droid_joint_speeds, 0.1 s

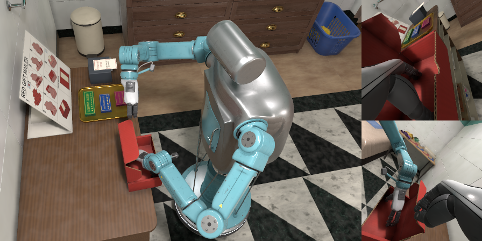R joints 76 29 -45 110 86 -82 -8, 455 -35 251, 2 13 -99, 19 97 14, 0, tips 14 42 123, 22 54 126, 4 52 126. L joints 51 39 -62 118 48 -62 11, 435 69 16, 1 -2 -100, -56 83 -2, 96, tips 16 10 123, 22 -106 124, 4 -106 125. Torso joints 260. Base. Camera 534 763 1234, -20 -59 -78, -97 22 8

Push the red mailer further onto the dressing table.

[-0.17, 0.35, 0.07, 0.04, -0.25, 0.09, 0.23, 0.46, 0.009, -0.109, -0.006, -0.010, 0.111, -0.008, 0.000, 0.128, -0.005, -0.21, 0.13, 0.15, 0.24, -0.45, 0.02, 0.48, 0.03, 0.000, 0.000, 0.000, 0.000, 0.000, 0.000, 0.000, 0.000, 0.000, 0.001, 0.000, 0.000, 0.00]
